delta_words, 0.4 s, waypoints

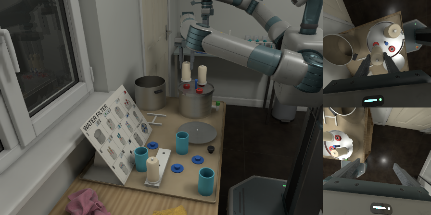R 269 386 1660, 0 100 0, 25 0 97, 128. L 126 494 1373, 0 100 -1, 92 0 -40, 49. Base. Camera 790, -1 48 88, 100 3 0

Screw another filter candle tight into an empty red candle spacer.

R near 1 L right 5 down 18 away 19 tipaway 1 ccw 1 close 8 B500500500
